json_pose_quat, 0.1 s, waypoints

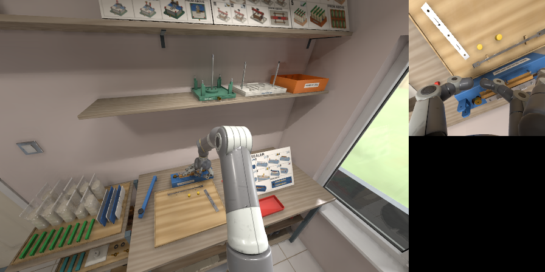R 672 -46 126, 2 6 -100, 48 87 6, 11, tips 0 -19 157, 30 125 157, 0 16 160, -30 120 161. Base. Camera 26 131 886, 81 -25 -53, -29 -96 0
{"arm": {"position": [0.672, -0.046, 0.126], "rotation": [0.002, 0.250, 0.968, 0.032], "gripper": 0.011, "thumb": [0.000, -0.019, 0.157], "index": [0.030, 0.125, 0.157], "middle": [0.000, 0.016, 0.160], "ring": [-0.030, 0.120, 0.161]}, "base": [0.000, 0.000, 0.000]}

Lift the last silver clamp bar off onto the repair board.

{"arm": {"position": [0.731, -0.030, 0.126], "rotation": [0.011, 0.478, 0.878, 0.026], "gripper": 0.012, "middle": [0.000, 0.015, 0.160], "ring": [-0.030, 0.125, 0.157]}, "base": [0.000, 0.000, 0.001]}
